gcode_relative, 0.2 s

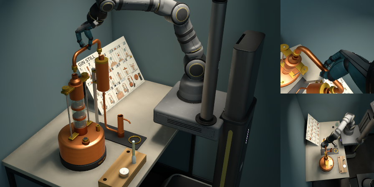R 417 314 1233, -7 0 -100, 100 7 -7, 9, tips 12 24 104, 18 45 105, 3 45 106. Base. Camera -402 1390 1841, 40 -75 -53, -88 -47 0

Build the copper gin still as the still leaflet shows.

G91 G1 X-0.3 Y-0.1 Z-2.1 A-1.1 B0.7 C-2.2 S0.0
